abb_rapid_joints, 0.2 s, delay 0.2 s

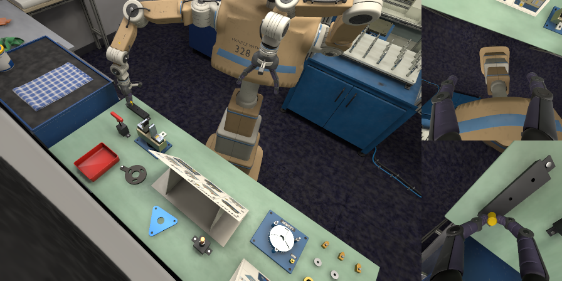R joints 78 79 -122 74 -46 8 65, 242 -623 42, 0 0 -100, 91 42 0, 11, tips 0 -14 145, 0 14 146. L joints 140 0 -99 102 -68 46 -73, 281 38 416, 0 0 -100, 0 -100 0, 126, tips 0 75 146, 0 -74 147. Torso joints 659. Base. Camera 989 41 1004, -56 -13 -82, -31 95 6
T_ROB_R: MoveAbsJ [77.7,78.7,-122.1,74.4,-46.0,8.4,64.9], vmax, fine, tool0;
T_ROB_R: g_MoveTo 11.0;
T_ROB_R: Set_thumb [0.0,-13.7,145.2];
T_ROB_R: Set_index [0.0,13.9,146.4];
T_ROB_L: MoveAbsJ [139.6,0.3,-99.1,102.2,-68.1,46.2,-72.9], vmax, fine, tool0;
T_ROB_L: g_MoveTo 126.1;
T_ROB_L: Set_thumb [0.0,74.6,146.0];
T_ROB_L: Set_index [0.0,-74.1,146.5];
Set_torso [659.2];
Set_base [0.0,0.0,0.0];

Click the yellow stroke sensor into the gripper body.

T_ROB_R: MoveAbsJ [79.6,80.0,-121.4,75.7,-48.6,7.6,64.2], vmax, fine, tool0;
T_ROB_R: g_MoveTo 0.0;
T_ROB_R: Set_thumb [0.0,11.5,131.8];
T_ROB_R: Set_index [0.0,-25.1,122.3];
T_ROB_L: MoveAbsJ [139.6,0.4,-99.1,102.3,-68.1,46.2,-72.9], vmax, fine, tool0;
Set_base [-0.1,-0.1,0.0];
